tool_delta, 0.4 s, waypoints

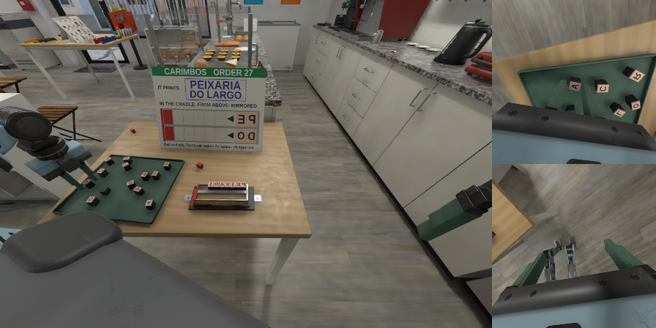R 308 226 70, 0 100 0, 91 0 -41, 110. L -506 408 326, 0 100 0, 45 0 90, 30. Base. Camera 440, 0 71 70, 100 0 0

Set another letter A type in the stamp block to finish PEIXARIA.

R500500500 L500500502500500500483
